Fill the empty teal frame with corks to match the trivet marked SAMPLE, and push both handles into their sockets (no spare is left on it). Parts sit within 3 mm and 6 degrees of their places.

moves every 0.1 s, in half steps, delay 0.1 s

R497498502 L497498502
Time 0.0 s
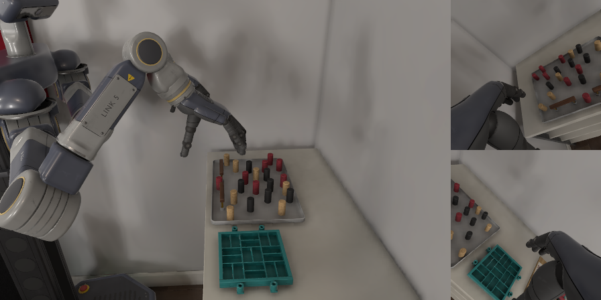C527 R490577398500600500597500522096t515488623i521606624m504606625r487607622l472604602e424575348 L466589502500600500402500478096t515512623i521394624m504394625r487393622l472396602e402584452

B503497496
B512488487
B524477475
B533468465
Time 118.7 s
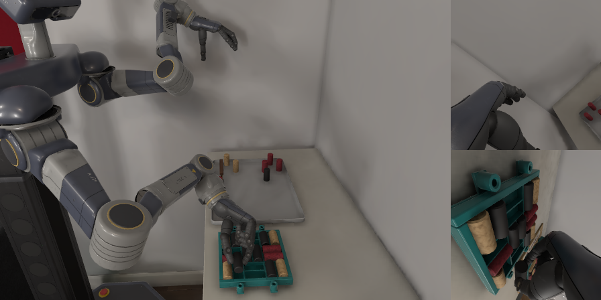C527 R504642383494557418598517505008t515530624i515562625m506545565r490542558l478541552e451594352 L492549531530595510405530508096t515512623i521394624m504394625r487393622l472396602e459556475

hold
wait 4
R499498503
hold
hold
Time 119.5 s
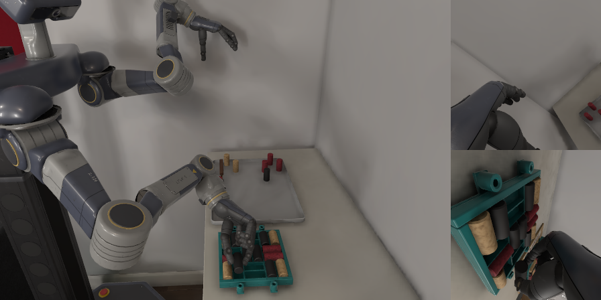C527 R504642383494556418598518505008t515530624i515562625m506545565r490542558l478541552e452594353 L492549531530595510405530508096t515512623i521394624m504394625r487393622l472396602e459556475

hold
R497508499500502500500
R499518498502504499500t501506499i501495499
R500518500t500502500i500498500
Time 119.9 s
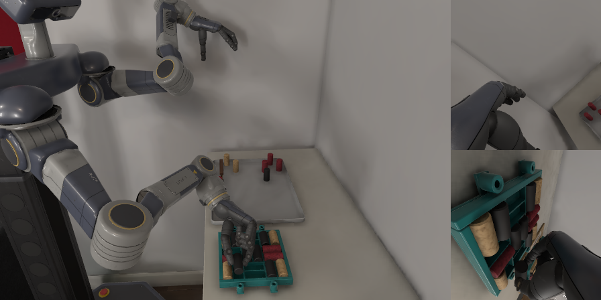C527 R504644383493557418598517503009t515530625i516562625m506545565r490542558l478541552e451596353 L492549531530595510405530508096t515512623i521394624m504394625r487393622l472396602e459556475

R498512501t500499500i500501500
R498506501t500498500i500502500
Rt500497500i500503500
Rt500497500
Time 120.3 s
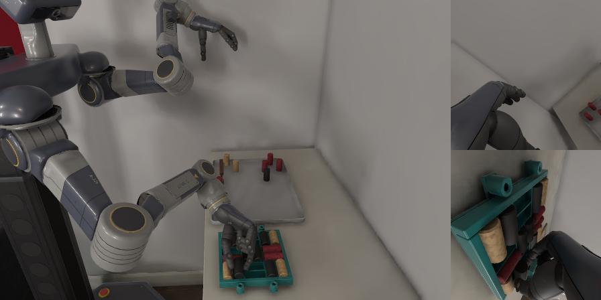C527 R504646383493557418598517503011t515528625i516564626m506545565r490542558l478541552e451597353 L492549531530595510405530508096t515512623i521394624m504394625r487393622l472396602e459556475

Rt500498500i500502500m500499503r500499502l500500502
Rm500499504r500497503
Rr500499506l500499505
R497496499t500501500m500498504
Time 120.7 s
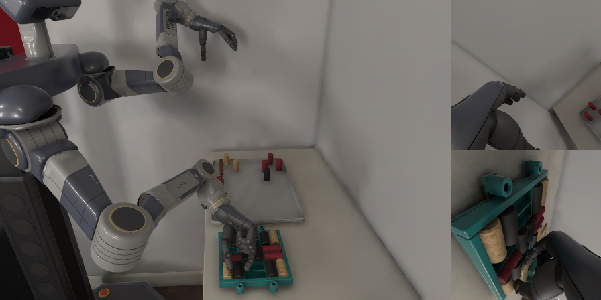C527 R504646383493557418598517503014t515526625i516567626m506544568r490539561l478540555e451597353 L492549531530595510405530508096t515512623i521394624m504394625r487393622l472396602e459556475

R498484501m500498504l500500503
R499468505r500500502l500500502
R505454525509500499500m500500502r500500502e514480508
R514448547521502500500t500498500i499502500l501500501
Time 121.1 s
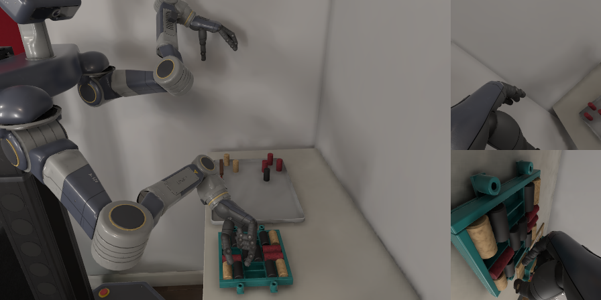C527 R505640385493559420598517504012t515527625i516567626m506542572r490540565l478540558e452594354 L492549531530595510405530508096t515512623i521394624m504394625r487393622l472396602e459556475

R527456577531502498500m500501501l501500501
R536472602541504499500m500501501l501499501
R539486614546504499500m500501501e532510558
R540494616547504498500m500501501e527512558
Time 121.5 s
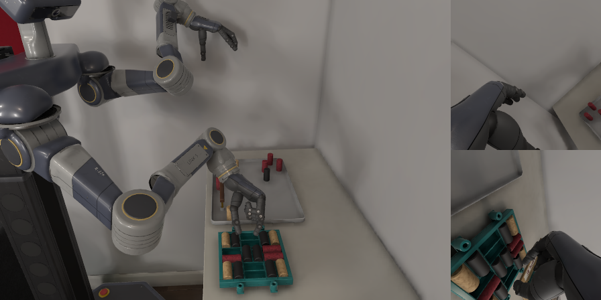C527 R511634403492577437599515506016t515525625i515569626m506542573r490540566l479539560e457595361 L492549531530595510405530508096t515512623i521394624m504394625r487393622l472396602e459556475

R540494616549504497500m500501501e522514557
R539496614550504498500e518514554
R539496614550504498500e515512554
R540496616549504497500e511514554
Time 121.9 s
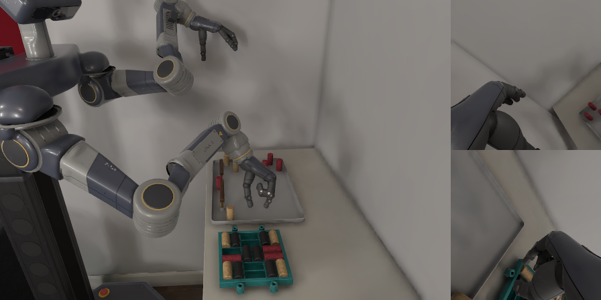C527 R522634433490596474599512508016t515525625i515569626m506543574r490540566l479539560e463598377 L492549531530595510405530508096t515512623i521394624m504394625r487393622l472396602e459556475

R542498615549504497500e508514553
R541500613549504497500e505514553
R541500613551504496500e502516555
R541500613551504496500e500514556
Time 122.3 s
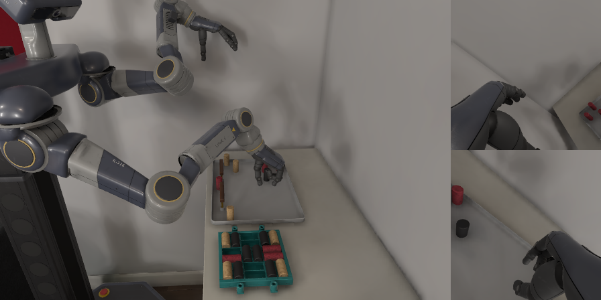C527 R531634460492599511599508508016t515525625i515569626m506543574r490540566l479539560e465600389 L492549531530595510405530508096t515512623i521394624m504394625r487393622l472396602e459555475

R541500613549504497500e499512558
R541502613549504497500e498510564
R541506613549504497500e494508569
R539512609548506495500e492504574
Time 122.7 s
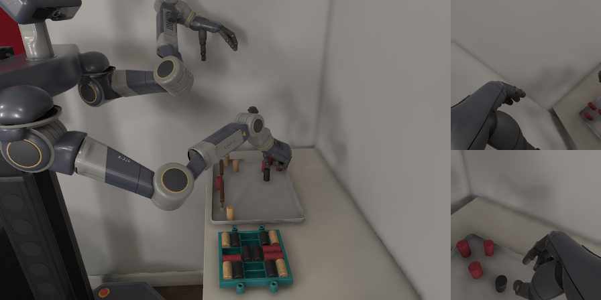C527 R540634487493588547600504508016t515525625i515569626m506543574r490540566l479539560e465602403 L492549532530595510405530508096t515512623i521394624m504394625r487393622l472396602e459556475

R533516592541506495500
R524516569530504496500
R512512537517502497500
R504508511508500498500
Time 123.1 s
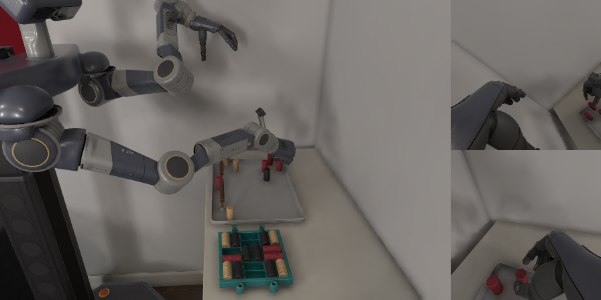C527 R546637504495576565600502506016t515525625i515569626m506543574r490540566l479539560e463601415 L492549532530595510405530508096t515512623i521394624m504394625r487393622l472396602e459556475

R501504497
hold
hold
hold
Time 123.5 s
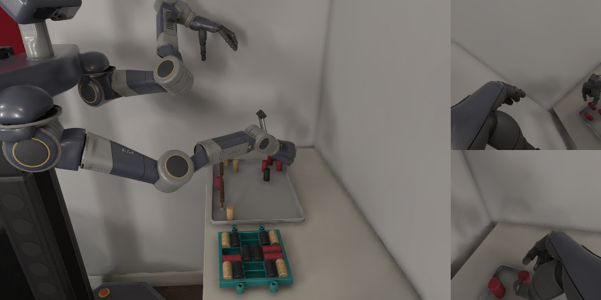C527 R547638504496574567600501506016t515525625i515569626m506543574r490540566l479539560e462602417 L492549532530595510405530508096t515512623i521394624m504394625r487393622l472396602e459556475

R497498499
hold
R496506498
R495520496499502498500
R496532498
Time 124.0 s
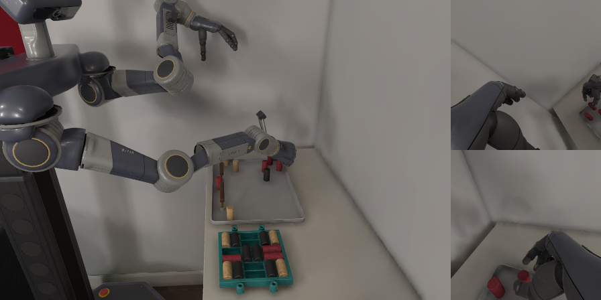C527 R547640504496574567600500505016t515525625i515569626m506543574r490540566l479539560e462602417 L492549532530595510405530508096t515512623i521394624m504394625r487393622l472396602e459556475

R496532498
R496524498
R496514498
R496508498t500506500i500493500
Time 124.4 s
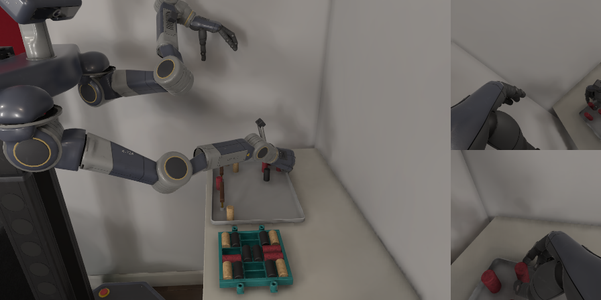C527 R547646504497575567600500505016t515525625i515569626m506543574r490540566l479539560e461604419 L492549532530595510405530508096t515512623i521394624m504394625r487393622l472396602e459556475

R496504498
R496502498t500506500i501492500
Ri501492500
Rt500505498i501494498
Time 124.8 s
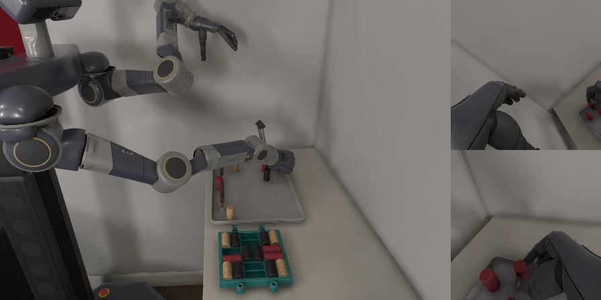C527 R547647504497575567600500505009t515529625i515563627m506543574r490540566l479539560e460604419 L492549532530595510405530508096t515512623i521394624m504394625r487393622l472396602e459556475

Rt500509497i501491496m500500497r500500497l500500498
Rt501509497i501492497l501500497
Ri501493498m500500497r500500497
Rt501508498m500500497r500500497l501501497
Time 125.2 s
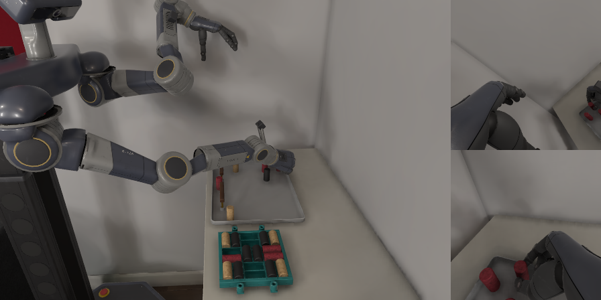C527 R547647504497575566600500505008t515530624i515562626m506544572r490540563l479539557e460604419 L492549532530595510405530508096t515512623i521394624m504394625r487393622l472396602e459556475

Ri501492498m500500497
Rm500500497r500500497l500500498
R495496496m500500497r500501497l500500498
hold
Rm500500497l500501498
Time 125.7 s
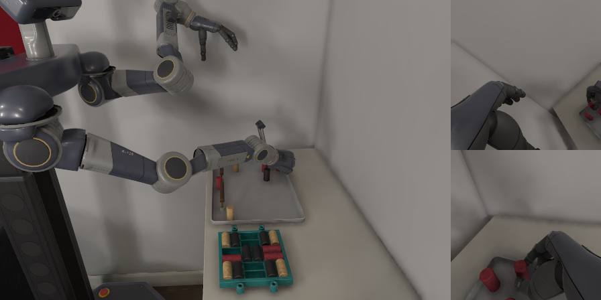C527 R547647504497575567600500505008t515530624i515562626m507544567r490540559l479540554e460604418 L492549532530595510405530508096t515512623i521394624m504394625r487393622l472396602e459556475

R495498499
Rm500501498r500501499l500501499
R496494498
R496482498
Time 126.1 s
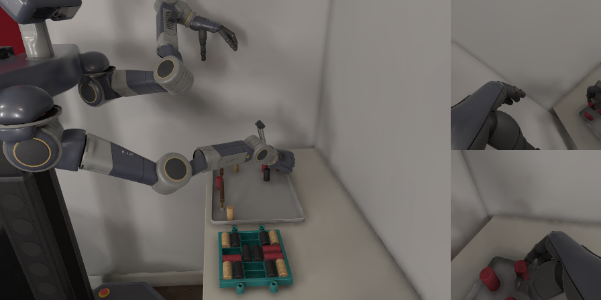C527 R546647504497575566600500505008t515530624i515562626m507544565r490541558l478541552e460604418 L492549532530595510405530508096t515512623i521394624m504394625r487393622l472396602e459556475

R494470494499498498500
R489458481495494491500
R482452462489486485500
R473460439481478476500e503518422
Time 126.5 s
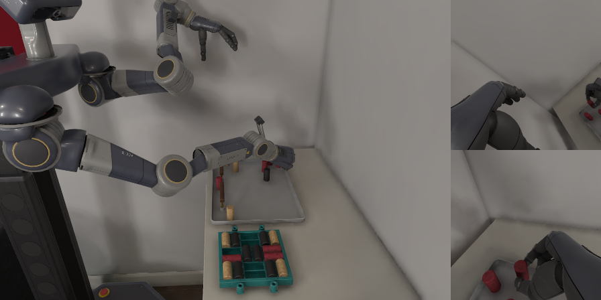C527 R545640501498577564600496508008t515530624i515562626m507545564r490542558l478541552e462606410 L492549532530595510405530508096t515512623i521394624m504394625r487393622l472396602e459556475

R465476421475470469500e495526408
R460490412471466466500e485530407
R459494410470466464500e480526410
R459496410470466464500
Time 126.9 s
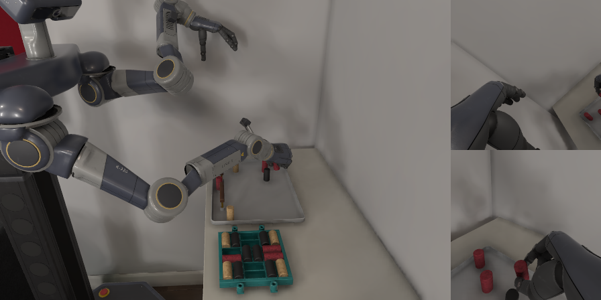C527 R539636486504586550594479529008t515530624i515562626m507545564r490542558l478541552e460611395 L492549531530595510405530508096t515512623i521394624m504394625r487393622l472396602e459556475

R458498409468466465500
R458500409468464465500
R459500410470464464500
R461500409470464464500e458504420
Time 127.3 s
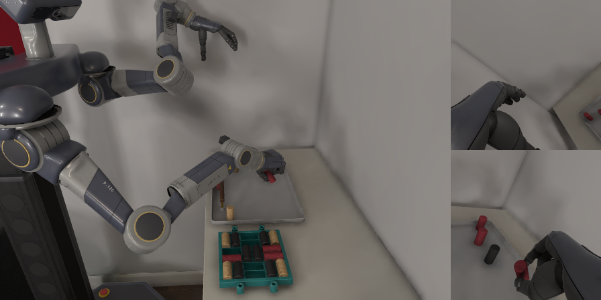C527 R531636465518593532575466557008t515530624i515562626m507545564r490542558l478541552e453616376 L492549531530595510405530508096t515512623i521394624m504394625r487393622l472396602e459555475

R460500408470466464500e455496420
R460500408469466463500
R458500409467466464500
R460502408468466465500
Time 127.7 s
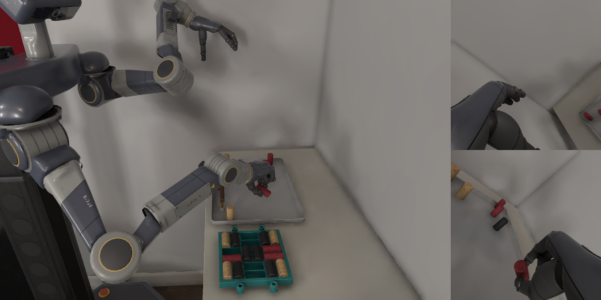C527 R523636444538591517547465581008t515530624i515562626m507545564r490542558l478541552e441617359 L492549531530595510405530508096t515512623i521394624m504394625r487393622l472396602e459556475

R460504408470464464500
R461508407470464464500e428490445
R463514410471468466500e427492455
R469520423474474471500
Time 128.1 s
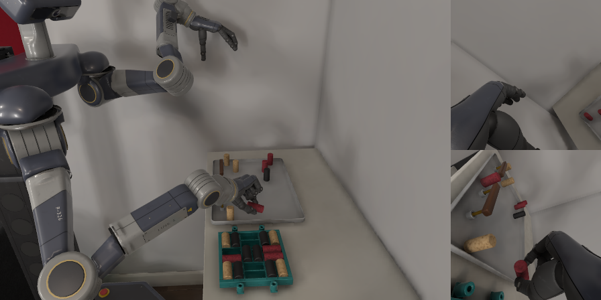C527 R515637424559580510515477596008t515530624i515562626m507545564r490542558l478541552e425616345 L492549531530595510405530508096t515512623i521394624m504394625r487393622l472396602e459556475

R475524442480478477500
R488520468488486488500
R496516489495496496500
R499508498
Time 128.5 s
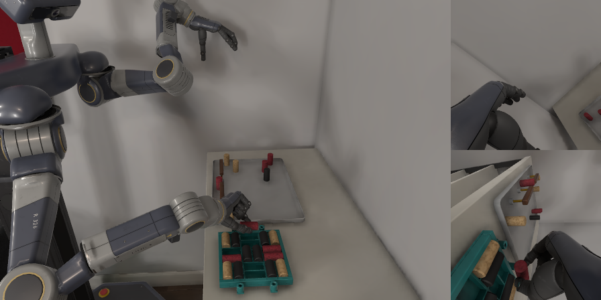C527 R510641411570570509496491599008t515530624i515562626m507545564r490542558l478541552e413618341 L492549531530595510405530508096t515512623i521394624m504394625r487393622l472396602e459556475

hold
R497498499
hold
R498500501
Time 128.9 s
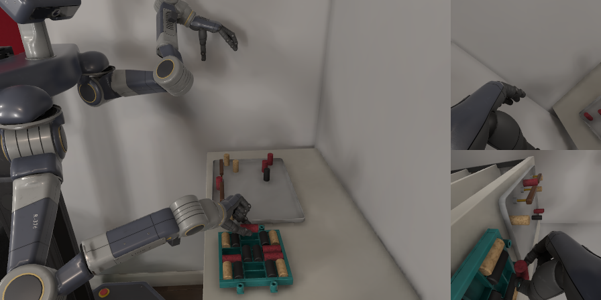C527 R510642411571570509496491600008t515530624i515562626m507545564r490542558l478541552e412618341 L492549531530595510405530508096t515512623i521394624m504394625r487393622l472396602e459556475

R501500502
R502504503499500498500
R501510502
R498516501t501505499i501494498r500501500
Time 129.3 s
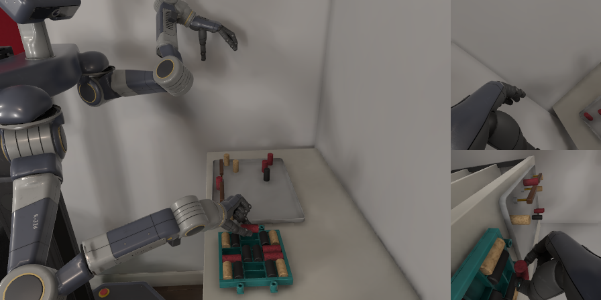C527 R511643411571570509496491600008t515530624i515562626m507545564r490542558l478541552e412618342 L492549531530595510405530508096t515512623i521394624m504394625r487393622l472396602e459556475

R498516501t500502500i500498500r500501500
R498512501t500499500i500501500r500499500
R498506501t500498500i500502500r500499500
R498504501t500497500i500503500
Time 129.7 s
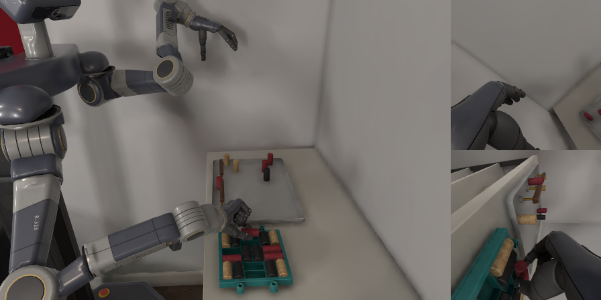C527 R511646411571570509496491600010t515529625i515563626m507545564r490542558l478541552e412620343 L492549531530595510405530508096t515512623i521394624m504394625r487393622l472396602e459556475

hold
Rt500499500i500503500m500500502r500500502l500500502
Rt500501500m500499505r500498503
Rt500501500i500501499m500500504r500499506l501497503
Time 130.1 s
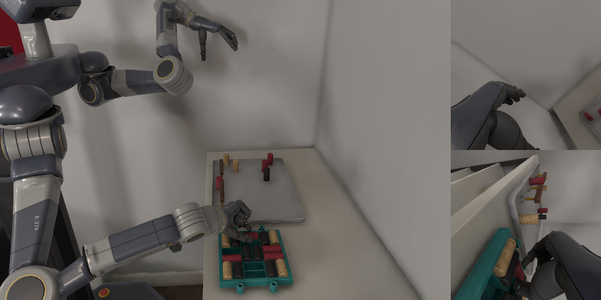C527 R511647411571570509496491600014t515526625i515567626m507545565r490541559l478541553e412620343 L492549531530595510405530508096t515512623i521394624m504394625r487393622l472396602e459556475

Rm500499506l501498503
Rm500499505l501499503
R498498504r500500502l500500502
R499500505i500499500m499500502r500500502l500500502
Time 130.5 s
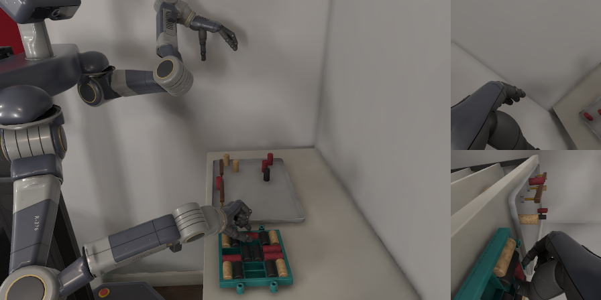C527 R511647411571570509496491600013t515527625i515567625m507543572r490540564l479539557e412620343 L492549531530595510405530508096t515512623i521394624m504394625r487393622l472396602e459556475

R499500503l500500502
Rm500500501
R498498501l500500501
hold
R498490501
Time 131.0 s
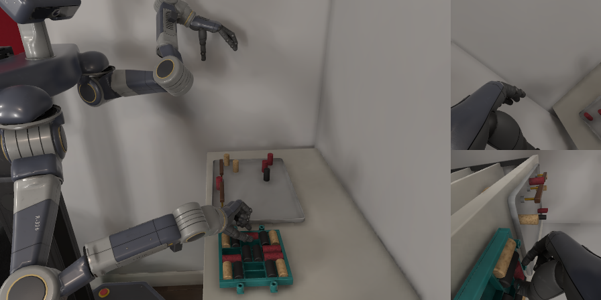C527 R511647411571570509496491600012t515527625i515567625m506543574r490540566l479539559e412620343 L492549531530595510405530508096t515512623i521394624m504394625r487393622l472396602e459556475

R498474501
R501458513502502503500e525476488
R507444531507508512500e548466488
R514446555513514522500t500498500i500502500e570466501
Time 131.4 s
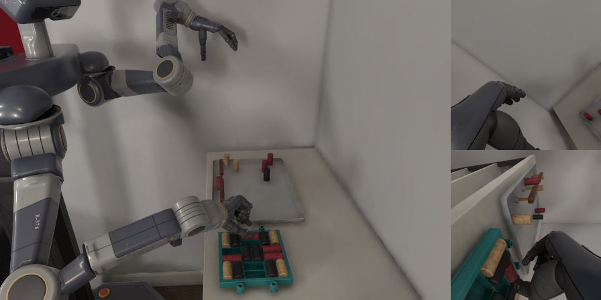C527 R512642412570571509497491600012t515527625i515567625m507543574r490540566l479539559e414617342 L492549531530595510405530508096t515512623i521394624m504394625r487393622l472396602e459556475

R520464581519520535500e589472522
R525480597523526542500e598478540
R528490602525528543500e594482554
R528494602526530545500
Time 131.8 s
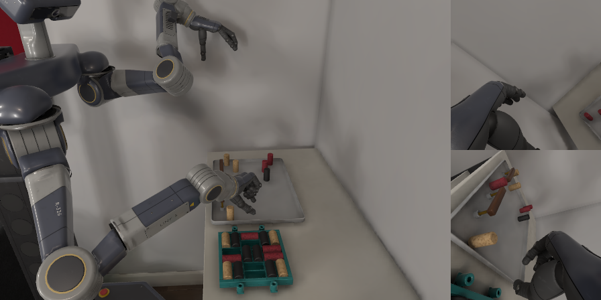C527 R516634428552585510515480597015t515526625i516568625m507543574r490540566l479539559e433611346 L492549531530595510405530508096t515512623i521394624m504394625r487393622l472396602e459556475

R525496601525530546500
R527498600525528546500
R527500600526528545500e562486577
R527500600526530545500e554484580
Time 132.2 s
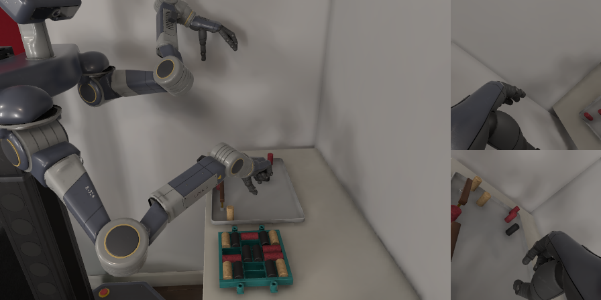C527 R521634451523596518544473586015t515525625i516568625m507543574r490540566l479539559e450608361 L492549531530595510405530508096t515512623i521394624m504394625r487393622l472396602e459556475

R528500599526530545500e548486586
R527500598526528545500
R527500598525528543500
R527504598524530544500
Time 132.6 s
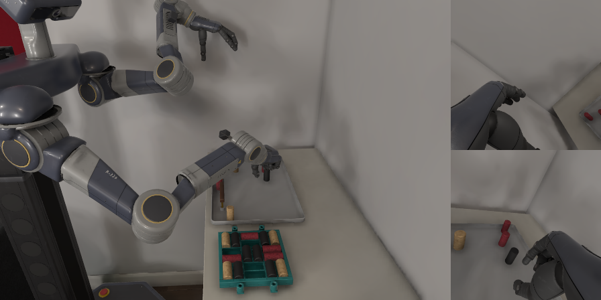C527 R527634477492592537572479566015t515525625i516568625m507543574r490540566l479539559e462604384 L492549531530595510405530508096t515512623i521394624m504394625r487393622l472396602e459556475

R526510596524530544500
R523514586523526540500
R519516568519522533500
R514516543512516521500
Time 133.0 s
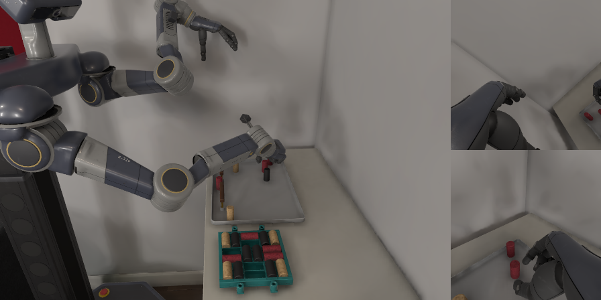C527 R532635498473579555588496548015t515525625i516568625m507543574r490540566l479539559e465601406 L492549532530595510405530508096t515512623i521394624m504394625r487393622l472396602e459556475

R506514518505508509500
R501506502504504502500
hold
hold
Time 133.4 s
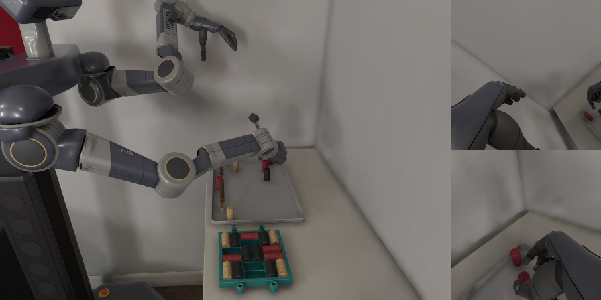C527 R533638502471574560590501543015t515525625i516568625m507543574r490540566l479539559e464600409 L492549532530595510405530508096t515512623i521394624m504394625r487393622l472396602e459556475

R496500498499500498500
hold
R497498499
R496506498
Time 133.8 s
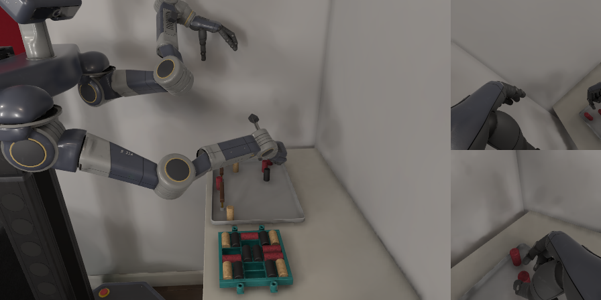C527 R533638502471574560590500543015t515525625i516568625m507543574r490540566l479539559e464601409 L492549532530595510405530508096t515512623i521394624m504394625r487393622l472396602e459556475

R496520498
R496532498
R496532498
R496526498
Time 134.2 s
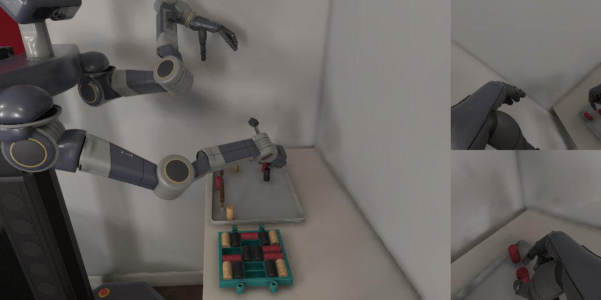C527 R533642502471574560590500543015t515525625i516568625m507543574r490540566l479539559e463602410 L492549532530595510405530508096t515512623i521394624m504394625r487393622l472396602e459556475

R496516498
R496508498t500506500i500496500
R497504499
Rt500506500i500496500
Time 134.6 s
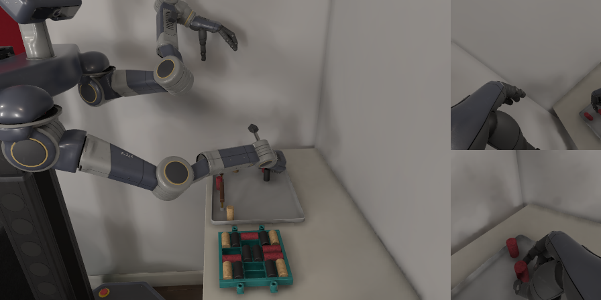C527 R533647502471574560590500543014t515526625i516568625m507543574r490540566l479539559e462604412 L492549532530595510405530508096t515512623i521394624m504394625r487393622l472396602e459556475

Rt500505500i500496500
Rt500502499i500498499
R496498498t500506498i500494498m500500498r500500498l500501499
Rt501507498i501493498m500500497r500500497l501500497
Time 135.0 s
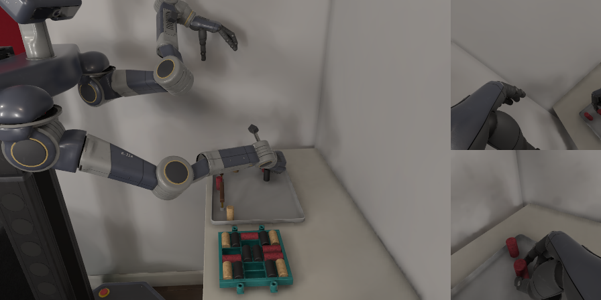C527 R533647502471574560590500543008t515531625i515565626m507543574r490540566l479539559e462604412 L492549532530595510405530508096t515512623i521394624m504394625r487393622l472396602e459556475

Rm500500497l501500497
Rt500507498m500500497r500500497l501500497
Rm500500497r500500497
Rm500500497l500500498
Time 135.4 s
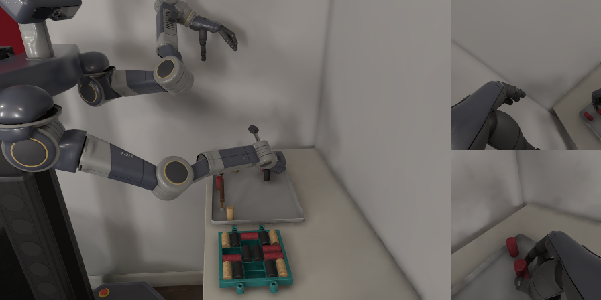C527 R533647502471574560590500543007t515531624i516564625m507543571r491540562l479539556e462604412 L492549532530595510405530508096t515512623i521394624m504394625r487393622l472396602e459556475

R495498496m500500497r500500497l500500498
hold
Rm500500497r499501498l500501499
hold
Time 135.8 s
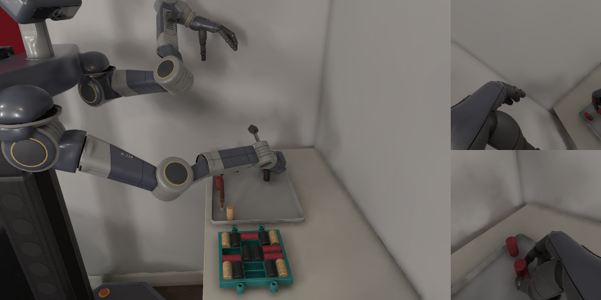C527 R533647502471574560590500543007t515532624i516564625m507543567r491540559l479539553e462604411 L492549532530595510405530508096t515512623i521394624m504394625r487393622l472396602e459556475

hold
R495476499m500501499r500502499l500501499e509488492
R496454498500498500500e511478484
R496436489498498497500
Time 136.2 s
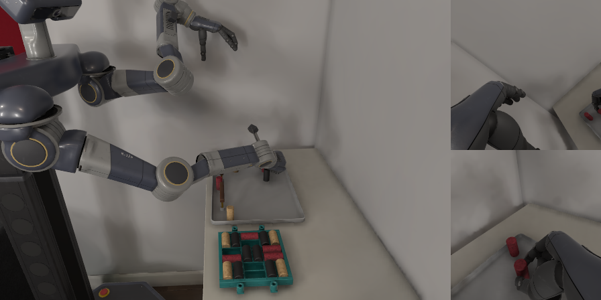C527 R533644502471574560590500543007t515532624i516564625m507544564r490542558l478541553e464602409 L492549532530595510405530508096t515512623i521394624m504394625r487393622l472396602e459556475

R493428476496494493500
R485442444488486484500
R481466412481478472500
R476484389477474465500e491510401
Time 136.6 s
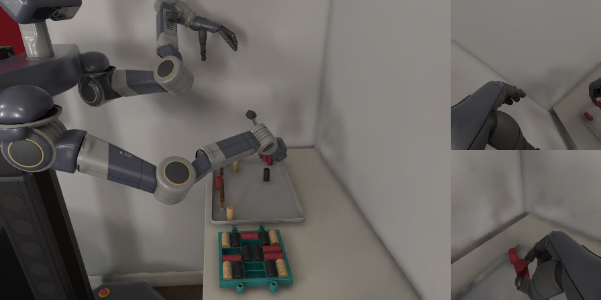C527 R531632493474581553587495550008t515532624i516564625m507544564r490542557l478541552e465601395 L492549532530595510405530508096t515512623i521394624m504394625r487393622l472396602e459556475

R474492376475470461500e481510397
R472498373474468460500e473510400
R470498374472468461500
R470498374471468459500
